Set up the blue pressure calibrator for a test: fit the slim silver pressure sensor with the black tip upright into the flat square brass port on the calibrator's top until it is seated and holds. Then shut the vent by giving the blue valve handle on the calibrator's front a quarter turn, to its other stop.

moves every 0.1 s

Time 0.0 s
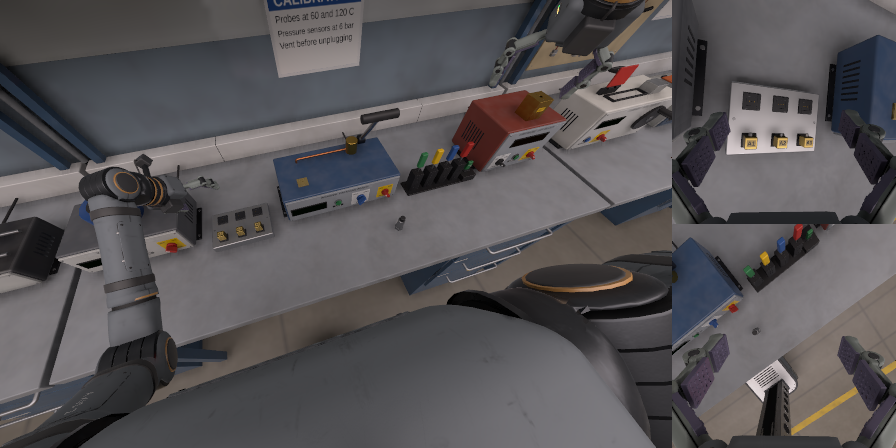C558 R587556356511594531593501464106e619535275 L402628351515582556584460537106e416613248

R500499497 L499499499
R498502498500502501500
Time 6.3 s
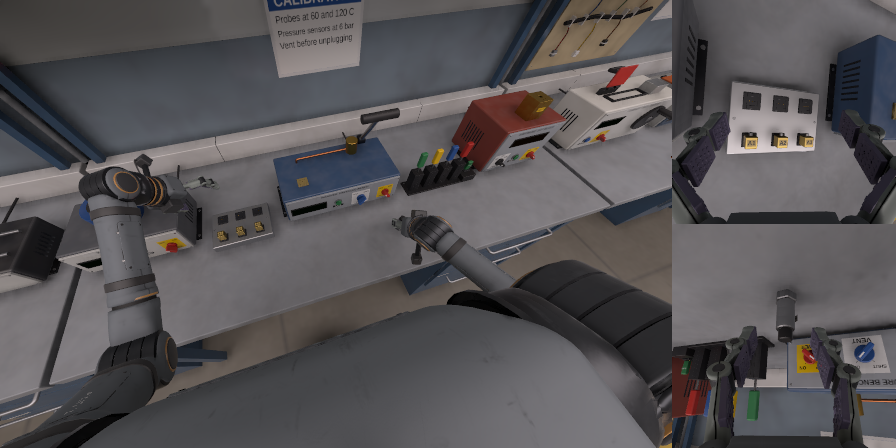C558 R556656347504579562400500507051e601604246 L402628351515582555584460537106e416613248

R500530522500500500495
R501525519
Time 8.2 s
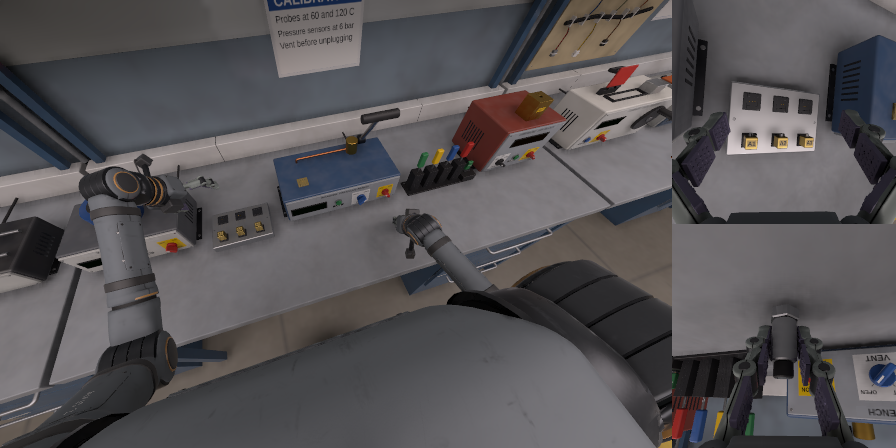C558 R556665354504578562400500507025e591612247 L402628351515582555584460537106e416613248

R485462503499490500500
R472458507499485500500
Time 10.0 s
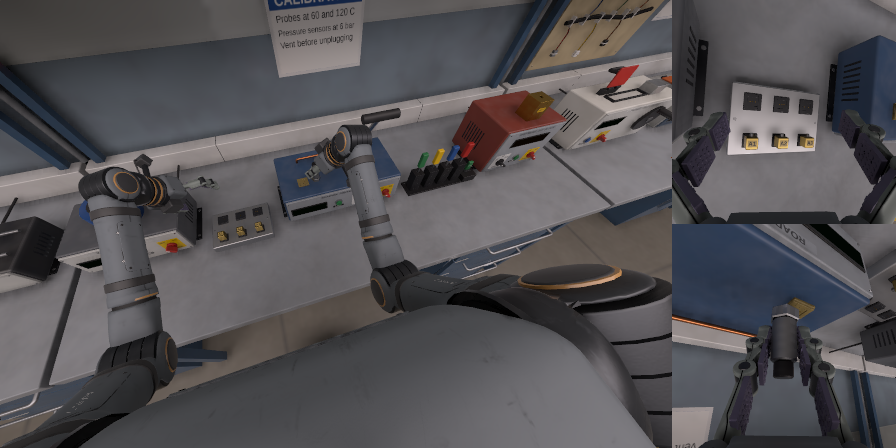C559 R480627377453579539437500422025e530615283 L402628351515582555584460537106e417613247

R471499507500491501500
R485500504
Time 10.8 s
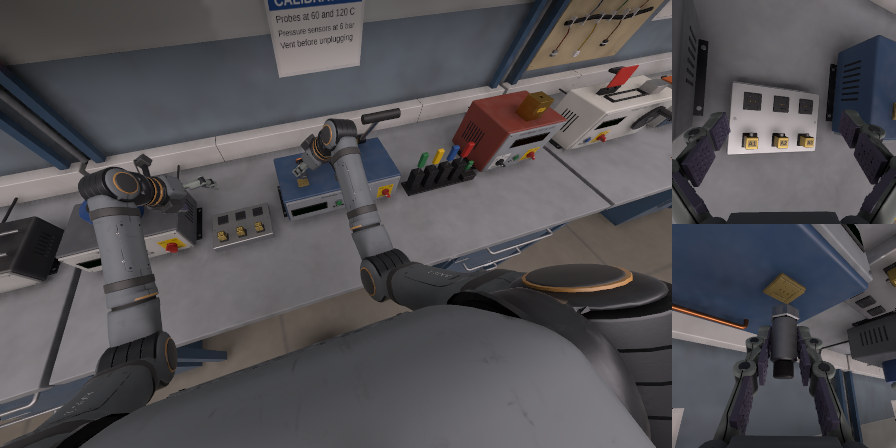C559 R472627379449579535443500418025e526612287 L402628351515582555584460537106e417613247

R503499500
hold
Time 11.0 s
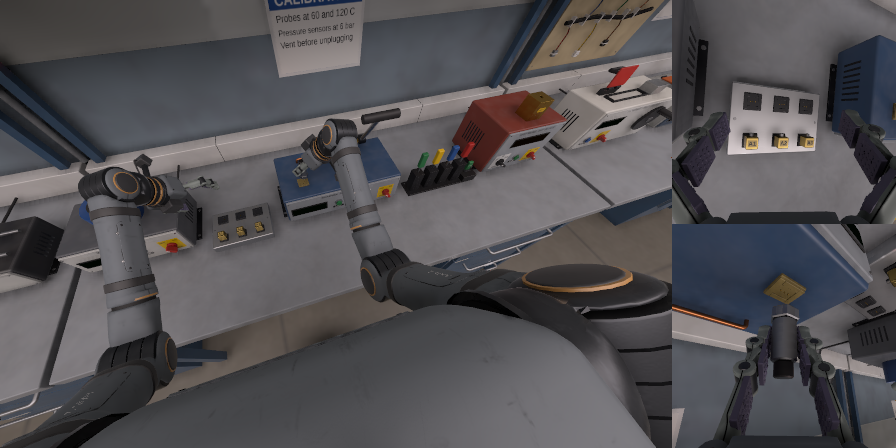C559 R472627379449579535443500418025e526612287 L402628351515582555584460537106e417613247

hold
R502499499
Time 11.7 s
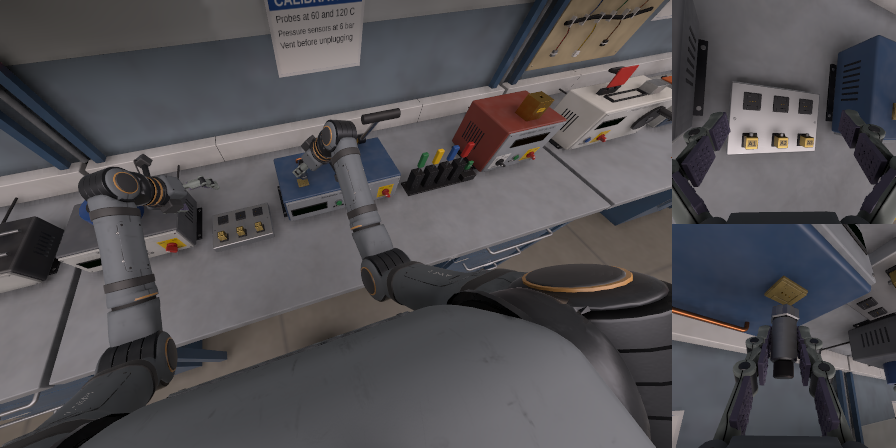C559 R472629380449579535443500418025e526612287 L402628351515582555584460537106e417613247

R496517501
R499515500501500500500
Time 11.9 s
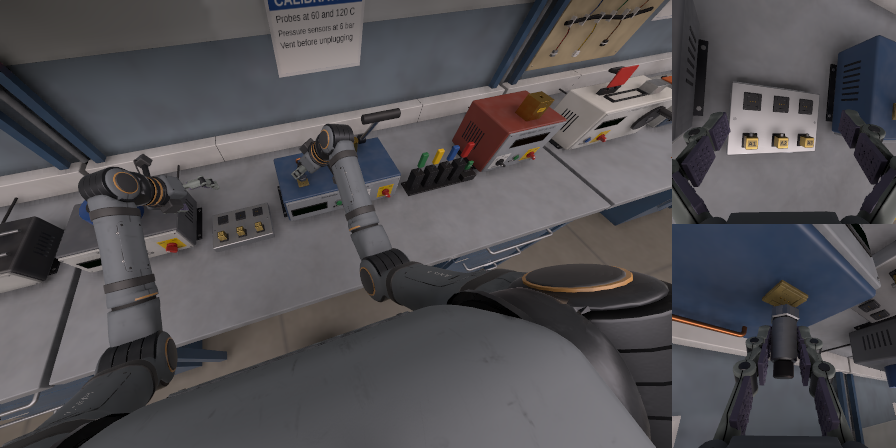C559 R471632380449579535443500418025e525612287 L402628351515582555584460537106e417613247

R501513499
R501511499
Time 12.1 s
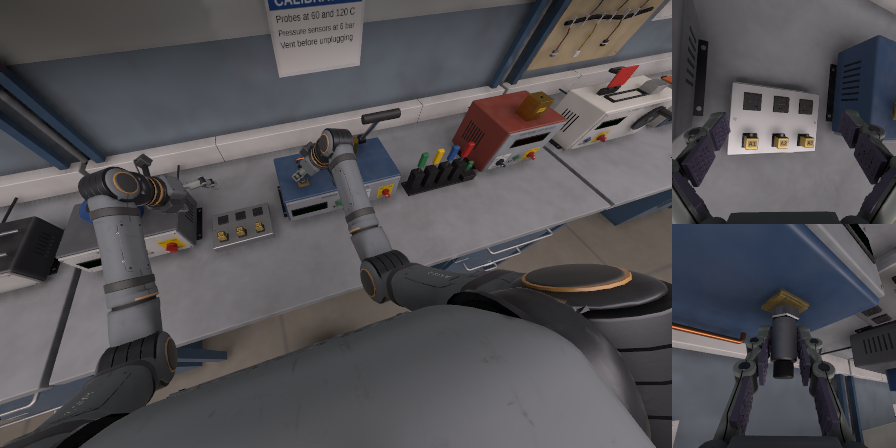C559 R470634380449579535443500418025e526612286 L402628351515582555584460537106e417613247

R501512499
R501515499
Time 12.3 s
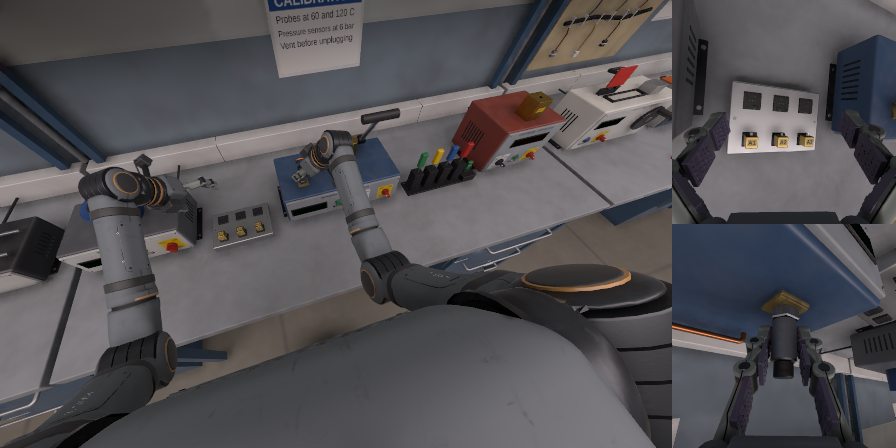C558 R470635381449578536443501418025e525612287 L402628351515582556584460537106e416613248

R501518499
R501518500
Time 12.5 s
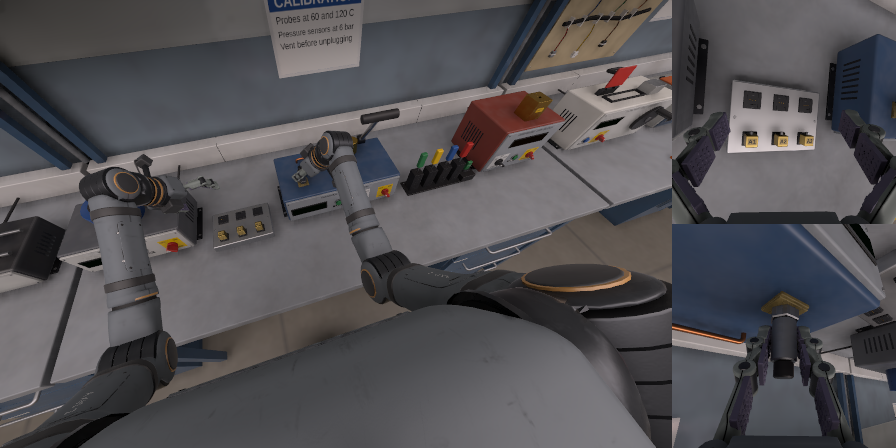C558 R470635382449578536443501418025e525612288 L402628352515582556584460537106e416613249

hold
hold
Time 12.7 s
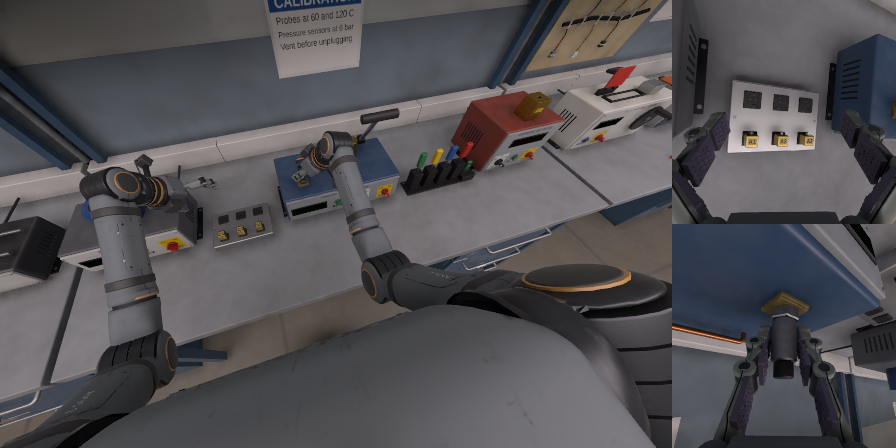C558 R470635382448577537443501418025e526612288 L402628352515582556584460537106e416613250

hold
R501510500
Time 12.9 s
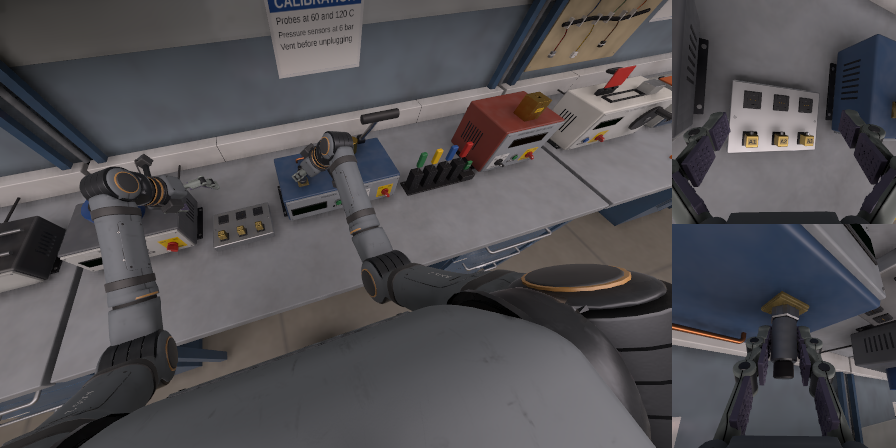C558 R470635382448577537443501418025e526612288 L402628352515582556584460537106e416613250

R501503499
R501499499
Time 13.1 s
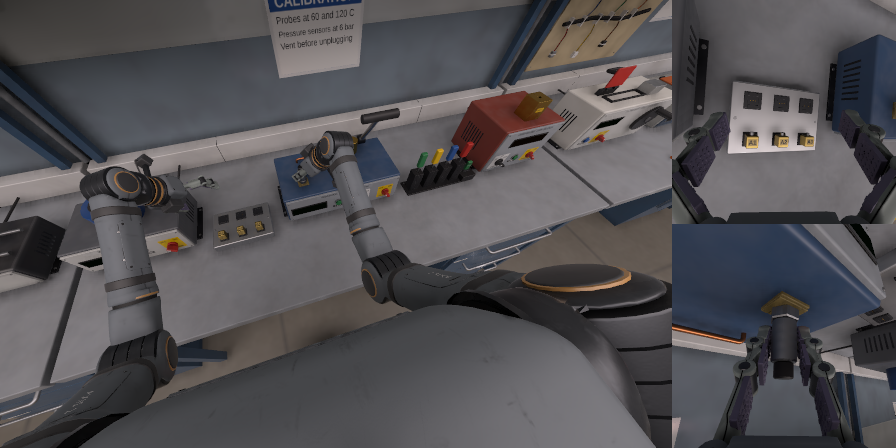C558 R470635382448577537443501418025e526612287 L402628352515582556584460537106e417613249

R501497499
hold
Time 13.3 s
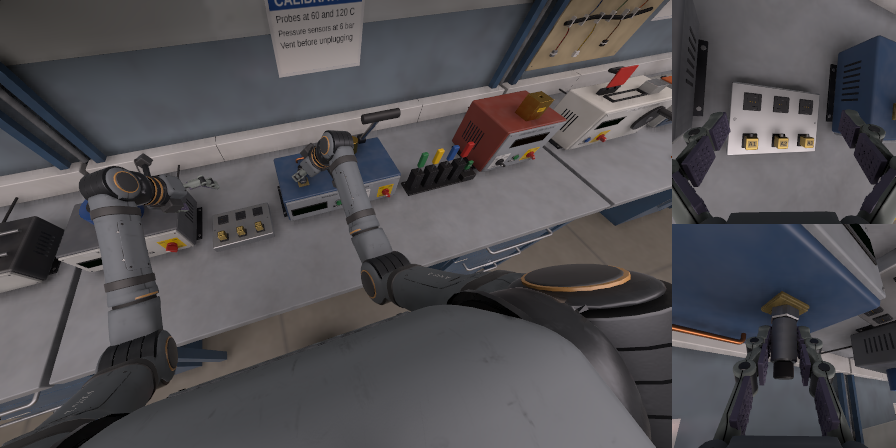C558 R470635381449578536443500418025e526612286 L402628352515582555584460537106e417613248

hold
hold
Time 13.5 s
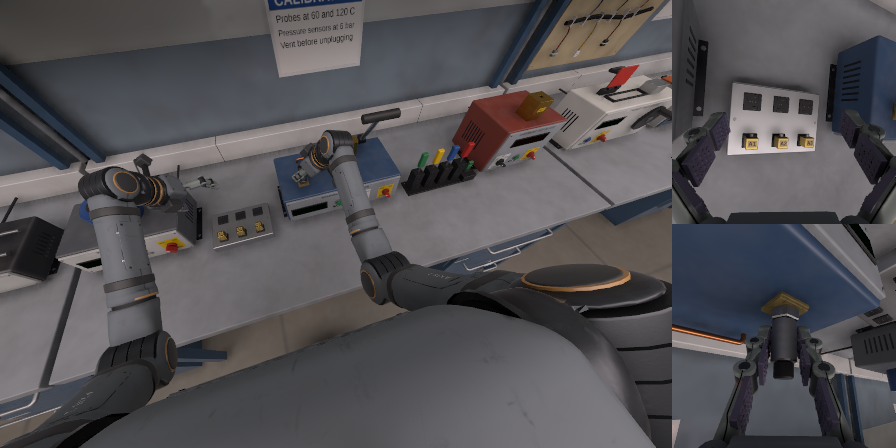C559 R470635380449578536443500418025e526612285 L402628351515582555584460537106e417613248

hold
R501498499499499500523
R502498498
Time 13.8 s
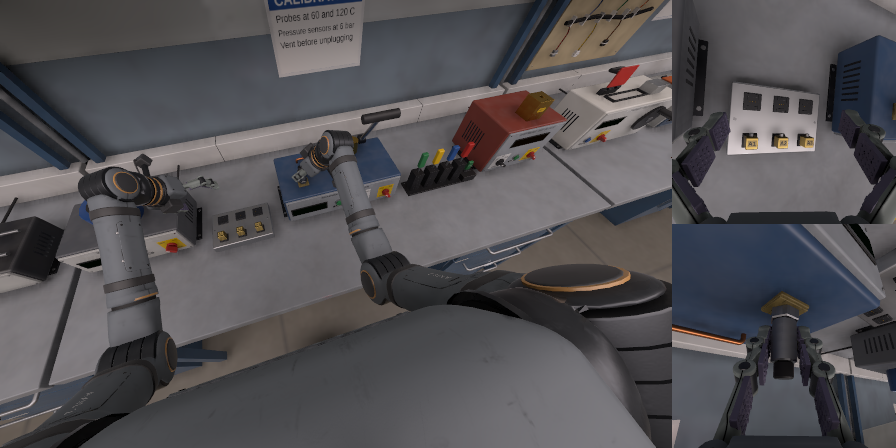C559 R470635380449578536443500418025e526612285 L402628351515582555584460537106e417613247

R506492495
R511485491
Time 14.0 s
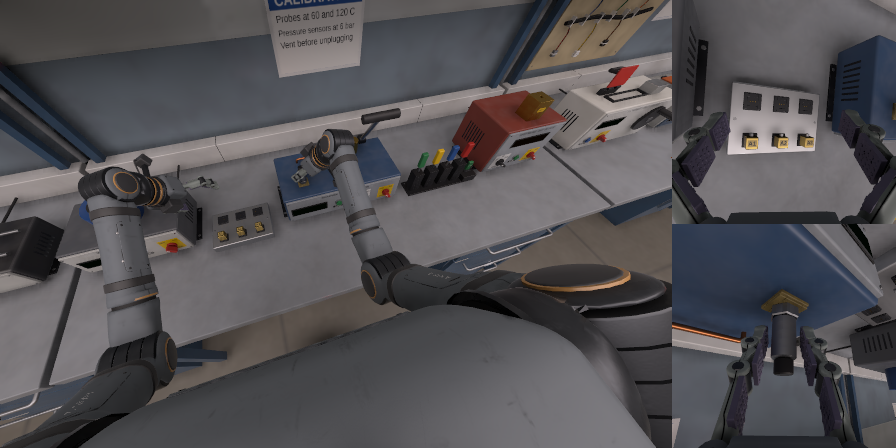C559 R471633380449578535443500418039e526612286 L402628351515582555584460537106e417613247

R519474486
R524466483500501500500
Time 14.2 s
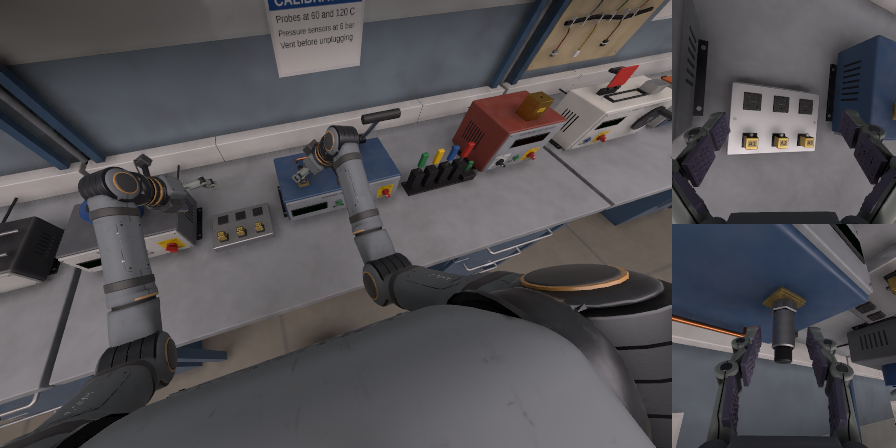C559 R474629378449578535443500418048e527613285 L402628351515582555584460537106e417613247

R526467483499504504500
R525474483498507509500
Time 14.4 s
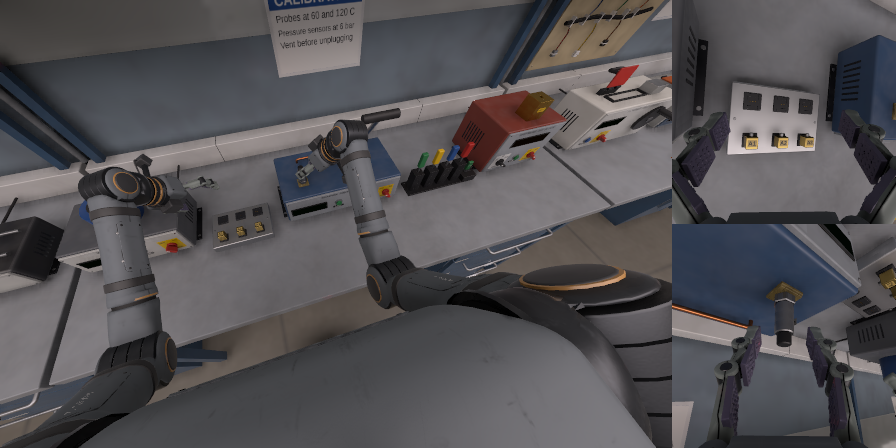C559 R478623375448577536441499419048e529614284 L402628351515582555584460537106e417613247

R526485484497509514500
R527494484497511517500
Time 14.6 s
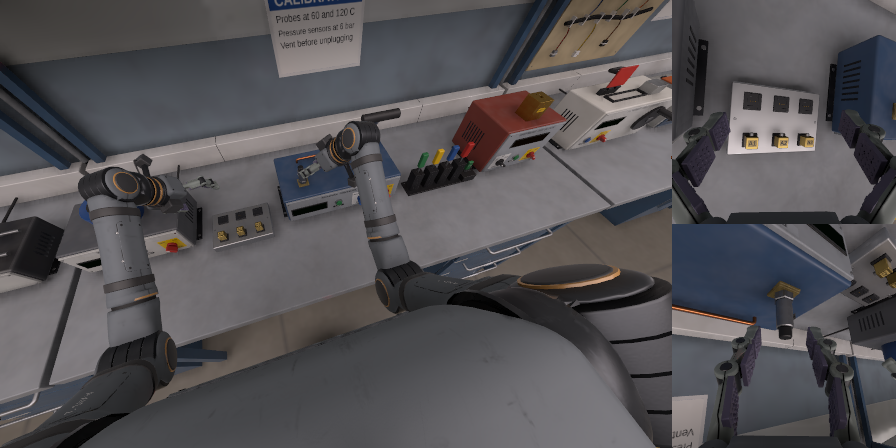C558 R482621373444573538437493422048e534616282 L402628351515582555584460537106e417613248

R530503483497513518497
R533509482496514519500
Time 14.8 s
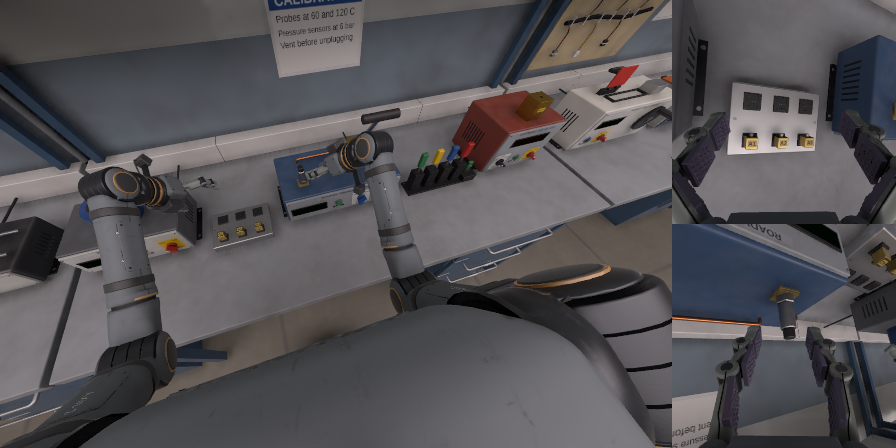C559 R487622370440568542433485428045e541619278 L402628351515582555584460537106e416613247

R536514480496514518500
R538517480495514518500
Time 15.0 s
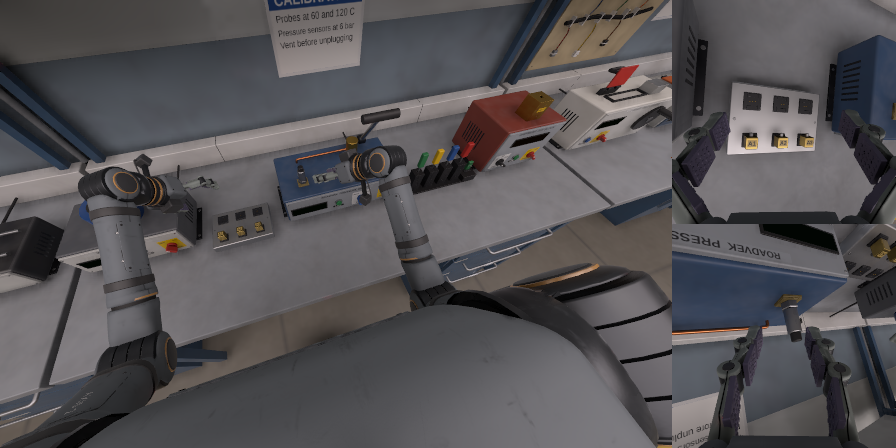C559 R493624367437563545429476434045e552622273 L402628351515582555584460537106e416613248

R539521480495514518500
R541524480495514518500
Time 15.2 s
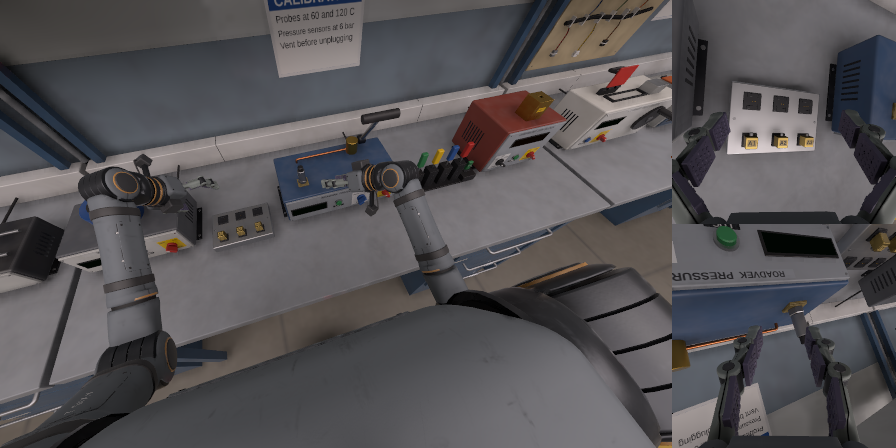C558 R499628364434558549427467441045e564622267 L402628351515582555584460537106e416613248

R542527482494515517500
R543529484494515517500
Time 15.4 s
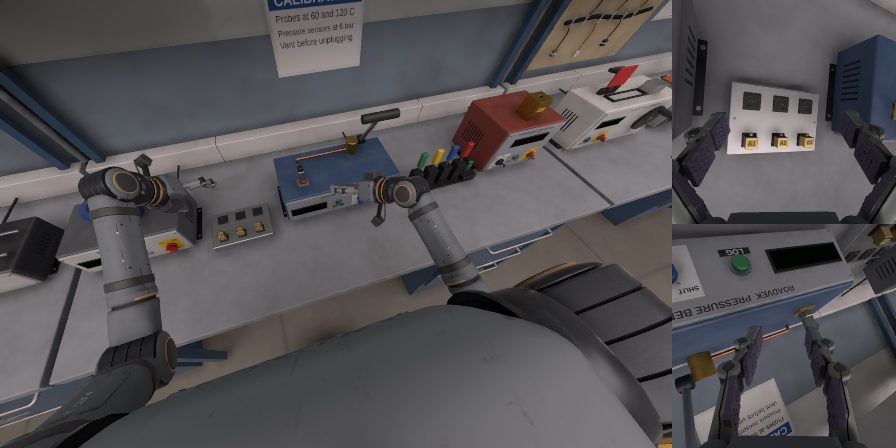C558 R506632361433553552426458448045e576619261 L402628351515582555584460537106e416613248

R543531488494516516500
R542533491494516515497
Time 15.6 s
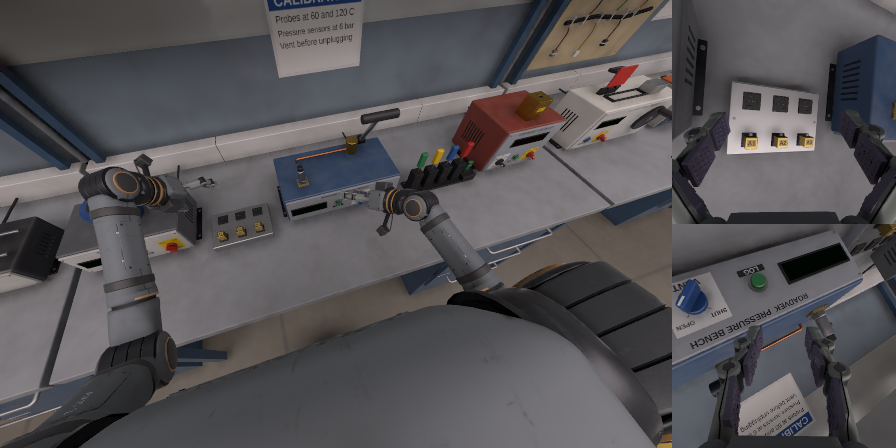C558 R511636360433549555426451454045e586615256 L402628351515582555584460537106e416613248

R542534496494517515500
R540535500494517514500
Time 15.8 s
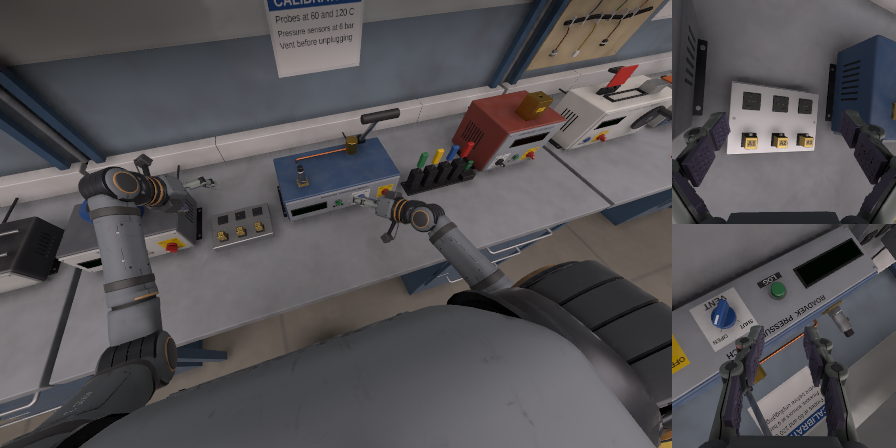C558 R519643359435545561427441465042e593611253 L402628351515582555584460537106e416613248

R538533504495517512500
R533530506495516510500
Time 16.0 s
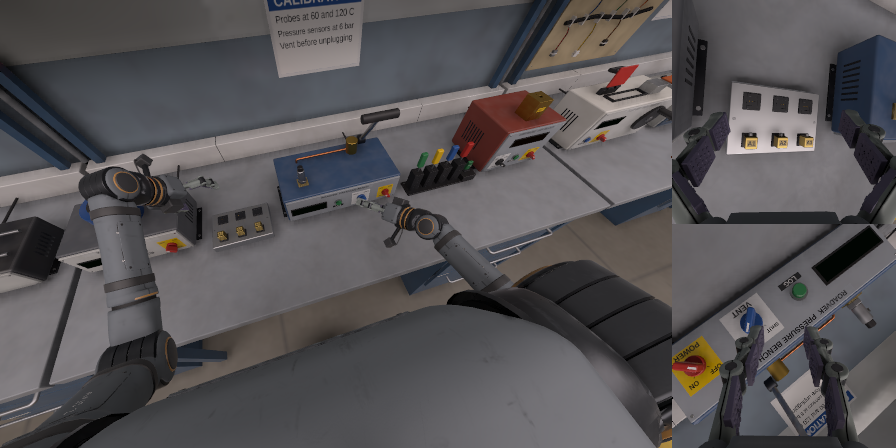C558 R526649360437542566429435474042e595609250 L402628351515582555584460537106e416613248

R526523505496513508500
R519517504497510506500
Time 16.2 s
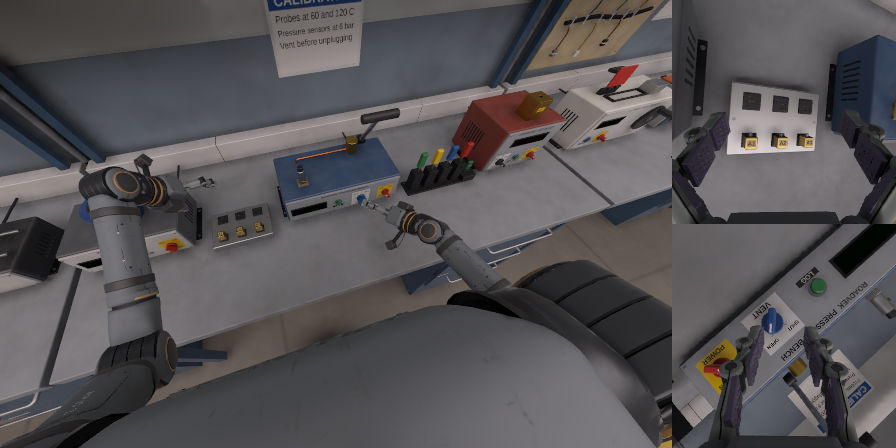C558 R530653361440541569430431481042e595609249 L402628351515582555584460537106e416613248

hold
hold
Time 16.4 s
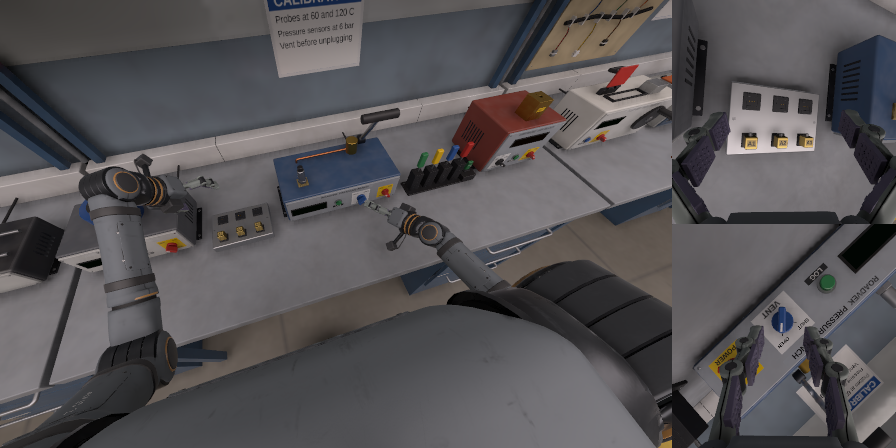C558 R532655362442541570431429484042e595609249 L402628351515582555584460537106e416613248

R502501499
R501500499
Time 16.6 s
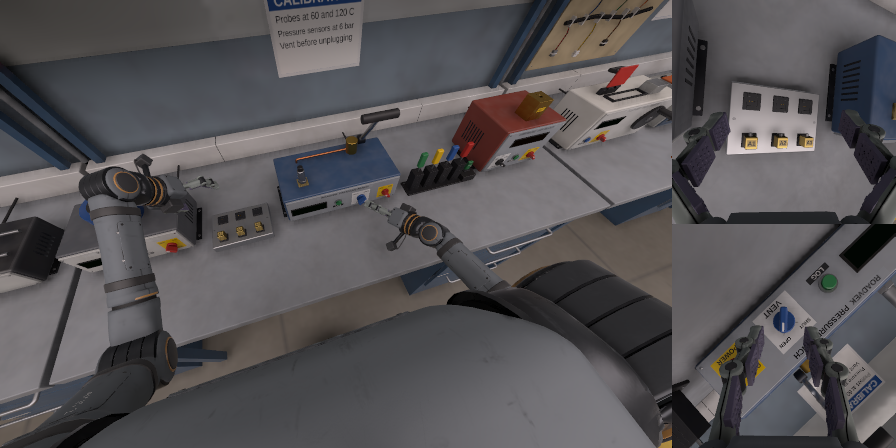C558 R532655362442541571431429484042e595609249 L402628351515582555584460537106e416613248

hold
hold
R496502505500500500491
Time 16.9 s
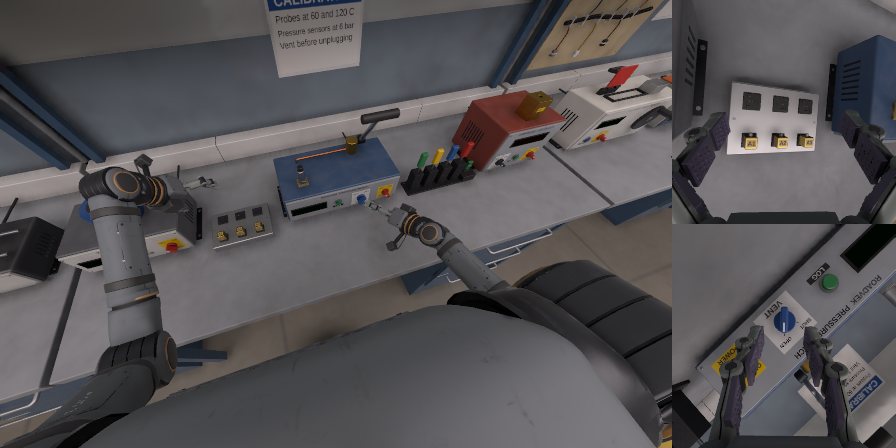C558 R532655362442541571431429484042e595609249 L402628351515582555584460537106e416613248

R491506511501500500484
R486509516
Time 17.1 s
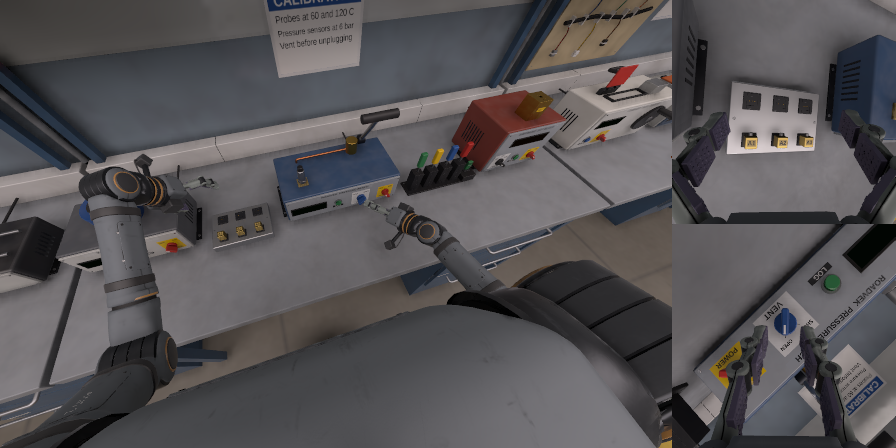C558 R530656364442540571431429484028e592611250 L402628351515582555584460537106e416613248

R484510518501499500488
R485509517
